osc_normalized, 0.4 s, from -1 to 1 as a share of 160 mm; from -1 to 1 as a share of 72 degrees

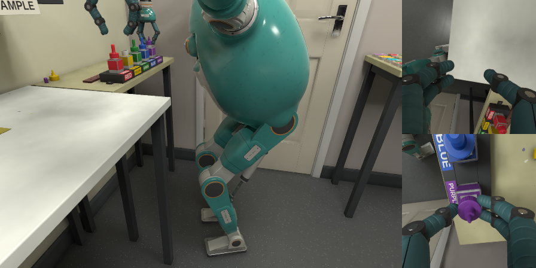R 349 -419 910, 0 0 -100, 92 -39 0, 24, tips 0 -22 145, 12 19 146, -12 20 146. L 355 249 1015, 0 0 -100, 98 -17 0, 42, tips 0 30 146, 12 -29 147, -12 -29 146. Base. Camera 217 886 1056, -9 -88 -46, -100 10 1

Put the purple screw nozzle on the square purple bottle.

[0.007, 0.003, -0.003, -0.002, 0.001, -0.678, 0.85, 0.000, 0.000, 0.000, 0.000, 0.000, 0.000, 0.000, 0.000, 0.000, 0.000, 0.000, 0.000, 0.000, 0.000, 0.000, 0.32, 0.000, 0.000, 0.000, 0.000, 0.000, 0.000, 0.000, 0.000, 0.000, 0.000, 0.000, 0.000]
